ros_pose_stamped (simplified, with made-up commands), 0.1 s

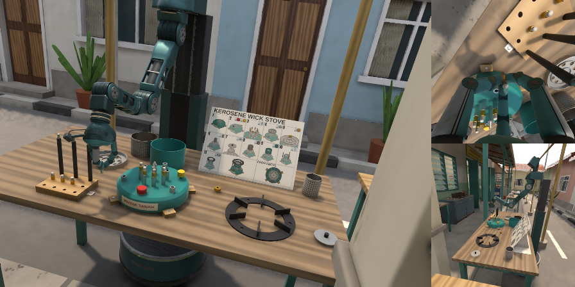R 579 23 130, -13 -6 -99, -93 -34 14, 5, tips 0 -10 150, 12 7 152, -7 4 151. Base. Camera 1309 621 595, -89 -26 -36, -32 94 12
pose: {position: {x: 0.5785, y: 0.0232, z: 0.1297}, orientation: {x: 0.816, y: -0.573, z: -0.036, w: 0.059}}
gripper: {position: 0.0046}
thumb: {thumb_x: 0.0000, thumb_y: -0.0098, thumb_z: 0.1499}
index: {index_x: 0.0119, index_y: 0.0069, index_z: 0.1517}
middle: {middle_x: -0.0072, middle_y: 0.0042, middle_z: 0.1506}
base: {forward: 0.0000, left: 0.0000, turn_left: 0.000}

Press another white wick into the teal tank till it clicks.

pose: {position: {x: 0.5485, y: 0.0650, z: 0.1587}, orientation: {x: 0.861, y: -0.503, z: -0.034, w: 0.059}}
gripper: {position: 0.0562}
thumb: {thumb_x: 0.0010, thumb_y: 0.0272, thumb_z: 0.1178}
index: {index_x: -0.0351, index_y: -0.0201, index_z: 0.0907}
middle: {middle_x: 0.0368, middle_y: -0.0199, middle_z: 0.0966}
base: {forward: 0.0002, left: 0.0000, turn_left: 0.000}
